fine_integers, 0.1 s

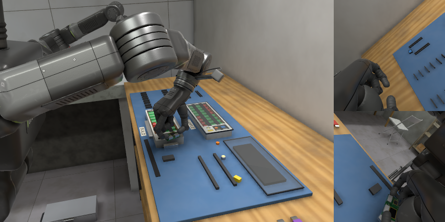R 457 -64 50, -2 -11 -99, -91 -40 6, 19, tips 17 23 107, 17 69 108, 7 44 64, -10 41 58, -22 41 52. L 459 458 164, 0 0 -100, -100 4 0, 8, tips 17 -30 106, 18 -64 108, 7 -43 74, -9 -40 66, -22 -39 59. Base. Camera 330 -665 407, 17 90 -41, 98 -21 -5
45729,-6381,4964,25470,-16585,601,1880,1682,2294,10670,1726,6915,10841,657,4433,6423,-1036,4148,5776,-2156,4120,5209,45862,45755,16374,21764,-22613,-53,804,1748,-3042,10633,1772,-6358,10768,669,-4333,7396,-948,-4023,6603,-2171,-3897,5921,0,0,0

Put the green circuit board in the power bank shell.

45914,-5130,4962,23928,-18735,342,378,1655,2564,10521,1755,6413,10647,659,4440,6422,-1054,4166,5764,-2110,4082,5206,45871,45755,16366,21764,-22614,-55,793,1754,-3023,10637,1789,-6262,10752,666,-4348,7338,-948,-4025,6616,-2149,-3930,5851,-1,4,-3
